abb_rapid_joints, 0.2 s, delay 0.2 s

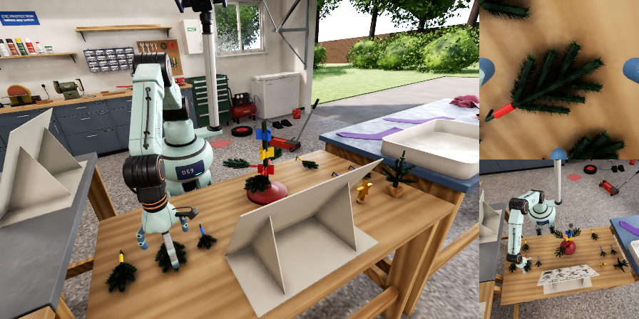R joints 19 45 77 2 53 37, 525 -193 67, -8 0 -100, 54 -84 -4, 121, tips 0 -69 146, 59 34 147, -60 34 147. Torso joints 212. Base. Camera 1039 -180 537, -82 38 -43, 45 89 -8
MoveAbsJ [18.5,45.5,76.6,2.3,52.6,37.2], vmax, fine, tool0;
g_MoveTo 121.4;
Set_thumb [0.0,-68.9,146.4];
Set_index [59.5,34.3,146.7];
Set_middle [-59.5,33.9,146.6];
Set_torso [212.2];
Set_base [0.0,0.0,0.0];

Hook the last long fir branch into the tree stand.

MoveAbsJ [18.4,46.4,76.4,1.9,51.5,37.4], vmax, fine, tool0;
g_MoveTo 121.8;
Set_thumb [0.0,-69.8,146.3];
Set_index [60.2,34.2,146.6];
Set_middle [-59.9,34.2,146.5];
Set_base [-0.1,0.2,0.0];
